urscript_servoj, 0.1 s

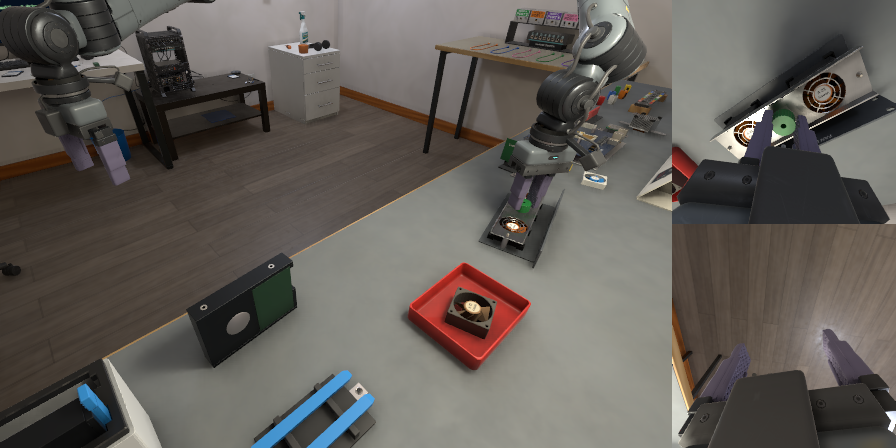R joints 25 -4 -9 60 1 -85 9, 561 -152 144, 0 0 -100, 0 -100 0, 94. L joints -40 41 15 86 -51 -33 -91, 144 529 58, 0 0 -100, -63 78 0, 29. Torso joints 746. Base. Camera 838 473 439, -70 -38 -61, -48 88 1
servoj([0.4356, -0.0783, -0.1620, 1.0416, 0.0220, -1.4840, 0.1581]) # right
rq_move(0) # right
servoj([-0.7004, 0.7225, 0.2571, 1.5086, -0.8888, -0.5694, -1.5859]) # left
rq_move(177) # left
set_torso([0.746])
set_base([0.000, 0.000, 0.0000])

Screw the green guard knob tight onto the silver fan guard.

servoj([0.4357, -0.0779, -0.1617, 1.0433, 0.0218, -1.4855, 0.1578]) # right
servoj([-0.7192, 0.8501, 0.1193, 1.5147, -0.8070, -0.4784, -1.9634]) # left
rq_move(212) # left
